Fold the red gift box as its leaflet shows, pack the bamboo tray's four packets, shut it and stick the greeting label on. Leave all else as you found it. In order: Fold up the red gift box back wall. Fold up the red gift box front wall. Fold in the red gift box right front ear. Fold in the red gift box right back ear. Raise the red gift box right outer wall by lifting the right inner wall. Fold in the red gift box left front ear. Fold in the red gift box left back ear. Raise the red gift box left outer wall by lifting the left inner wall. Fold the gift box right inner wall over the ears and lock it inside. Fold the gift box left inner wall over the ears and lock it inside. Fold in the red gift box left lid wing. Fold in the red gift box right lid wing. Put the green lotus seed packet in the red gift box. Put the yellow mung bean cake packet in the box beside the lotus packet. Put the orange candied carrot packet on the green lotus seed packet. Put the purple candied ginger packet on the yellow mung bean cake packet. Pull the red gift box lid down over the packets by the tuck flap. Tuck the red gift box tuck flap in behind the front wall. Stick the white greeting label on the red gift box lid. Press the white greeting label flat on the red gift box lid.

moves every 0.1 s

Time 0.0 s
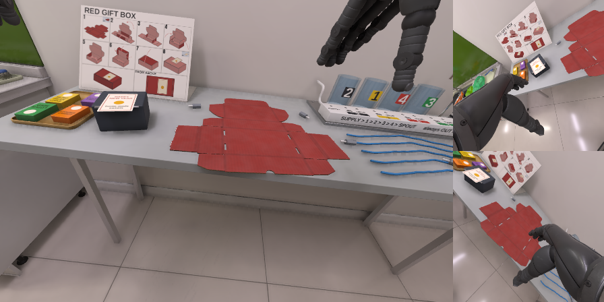C537 R539514310500600500475500597096t515488623i521606624m504606625r487607622l472604602e603516269 L439510295500600500525500403096t515512623i521394624m504394625r487393622l472396602e395505229 E484517

R500499499 L500499499
R500497498 L500497498
R500493497e498498503 L500493497e500499504
R500487496501500500500e497495505 L500487496501500500500e500496505
R500482496e497490504 L500483496e501491505
R500480496501500500500e498485502 L500480496e502487503
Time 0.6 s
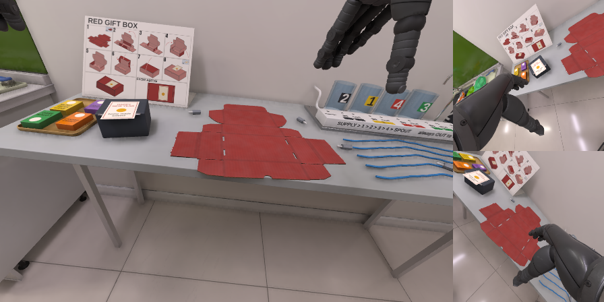C536 R539515312500600501475499597096t515488623i521606624m504606625r487607622l472604602e601519273 L439511297500600501526501403096t515512623i521394624m504394625r487393622l472396602e394508233 E484517

R500476497e498480500 L500476497e503482502
R500473498e497477498 L500473498501500500500e505479500
R500470499e494476499 L500470499e507478501
R499471499e494477499 L500471499e507478501
R499474499e497477497 L500474499e506478499
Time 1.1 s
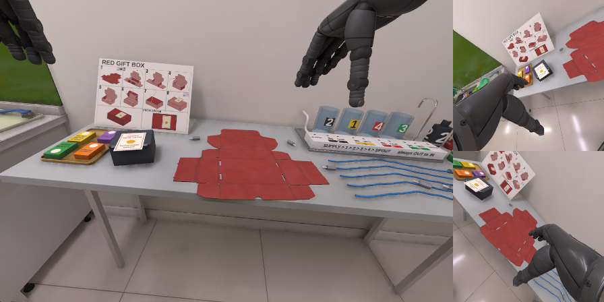C531 R535518322500600501474499597096t515488623i521606624m504606625r487607622l472604602e596525284 L436514307500600501526501403096t515512623i521394624m504394625r487393622l472396602e394515243 E484517

R499477499e499478496 L499477499e504480498
R500477499e499478496 L500477499e504479498
R500476499e499478496 L500476499e504478497
R500475499e498477496 L500476499e505478497
R499477499e498479497 L499477499e505480498
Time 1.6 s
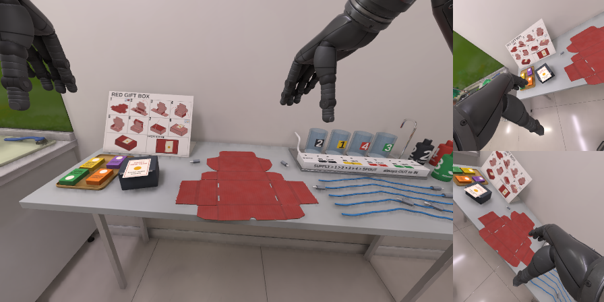C527 R532523332500600501474499596096t515488623i521606624m504606625r487607622l472604602e593529293 L433519317500600501526501404096t515512623i521394624m504394625r487393622l472396602e393520251 E484517

R499478499e498480497 L499478499e504481498
R499478500e499480497 L499479499e504480498
R500476500e498478497 L499477499e505479498
R499477499e497479497 L499477499500500500500e505480499
R499479499e498481498 L500479499e504481499
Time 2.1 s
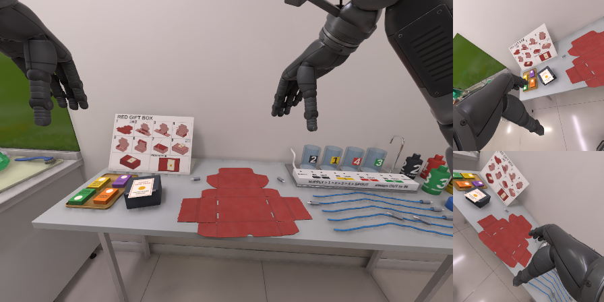C523 R530525340500600501473499596096t515488623i521606624m504606625r487607622l472604602e589532299 L430521324500600501527501404096t515512623i521394624m504394625r487393622l472396602e394523258 E484517

R499478499e498480498 L499479500e504480499
R500476500e498479498 L499476500e505479499
R500476499e498479498 L499477499e505480500
R499478499e498480498 L500479499500500500500e504481500
R499479499e497480499 L500479499e504481500
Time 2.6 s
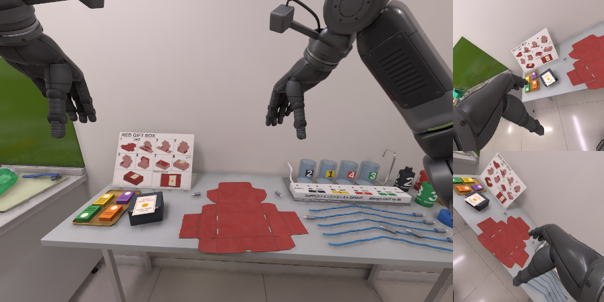C521 R528528347500600501473499596096t515488623i521606624m504606625r487607622l472604602e586535304 L429524331500600501527501404096t515512623i521394624m504394625r487393622l472396602e394527264 E484517

R499478500500500500500e497480499 L499478500e504480500
R500478500e497480499 L499478500e504481500
R500479499e498482500 L499480499e503482501
R499479499e497482500 L499479499500500500500e503482501
R499479499e497481500 L499479499e503482501
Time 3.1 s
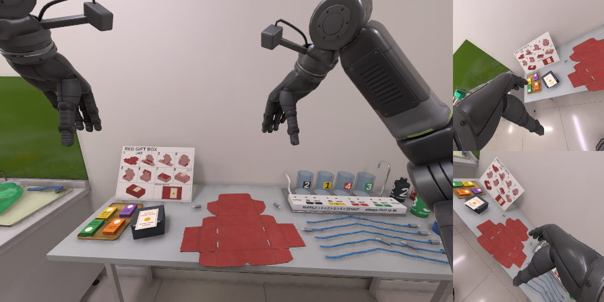C519 R527529352500600501474499596096t515488623i521606624m504606625r487607622l472604602e584537309 L427525336500600501527501404096t515512623i521394624m504394625r487393622l472396602e394529268 E484517

R499479499e496481501 L500478499e504482502
R499478499e496481501 L500478499e504482503
R499478499500500500500e496482502 L500479500500500500500e504482503
R500478500e495482502 L499479500e503483503
R500480499e496484503 L499480499e502485504
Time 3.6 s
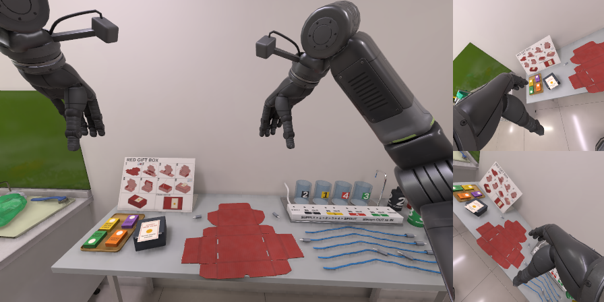C518 R526530355500600500473500596096t515488623i521606624m504606625r487607622l472604602e581540312 L426526339500600500527500404096t515512623i521394624m504394625r487393622l472396602e395531272 E484517

R499483499e498486503 L499483499e500487504
R499488498e497490504 L499488498e500491505
R499492499e496496504 L499493499e501497505
Re496501504 Le503501505
hold
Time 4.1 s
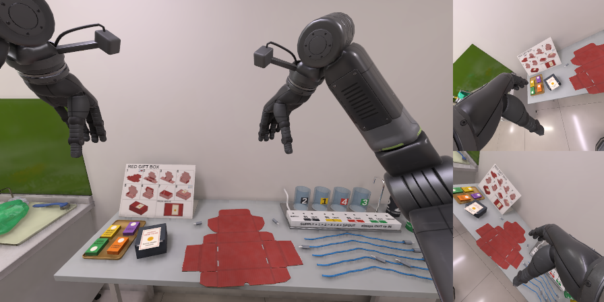C517 R525533356500600500473500596096t515488623i521606624m504606625r487607622l472604602e580543314 L426529341500600500527500404096t515512623i521394624m504394625r487393622l472396602e395536275 E484517

hold
L500498497 E500501
R500498498 E505514
E516541
E530575
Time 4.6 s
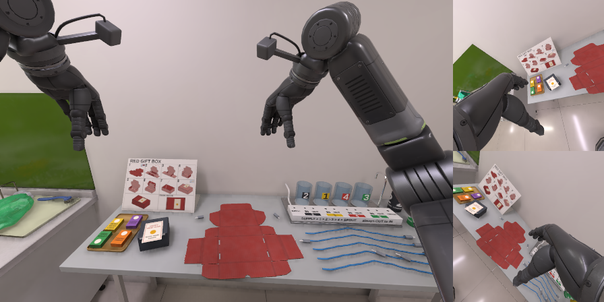C520 R528531355500600500475500597096t515488623i521606624m504606625r487607622l472604602e581542313 L428527341500600500525500403096t515512623i521394624m504394625r487393622l472396602e396534277 E485520

E542605
E548620
E547617
E538595
E524561
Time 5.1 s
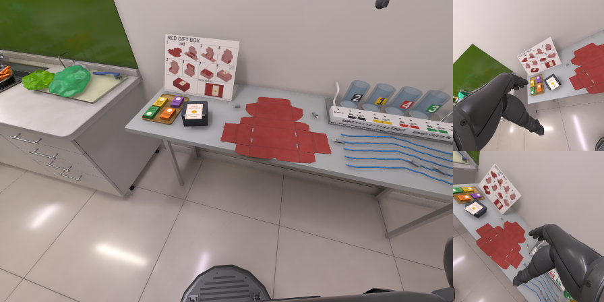C553 R556518347500600500497500600096t515488623i521606624m504606625r487607622l472604602e598528293 L455514355500600500503500400096t515512623i521394624m504394625r487393622l472396602e410520298 E498552

hold
hold
hold
hold
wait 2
B501500499
